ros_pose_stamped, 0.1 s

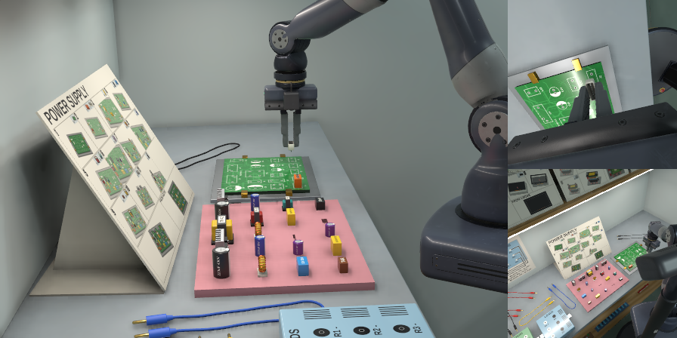R 520 -33 60, 0 1 -100, -85 -53 -1, 12. Camera -204 1293 453, 50 -81 -29, -85 -52 -3
pose: {position: {x: 0.5195, y: -0.0326, z: 0.0599}, orientation: {x: -0.874, y: 0.486, z: 0.003, w: 0.006}}
gripper: {position: 0.0118}

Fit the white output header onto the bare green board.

pose: {position: {x: 0.5218, y: -0.0353, z: 0.0482}, orientation: {x: -0.874, y: 0.486, z: 0.001, w: 0.005}}
gripper: {position: 0.0000}
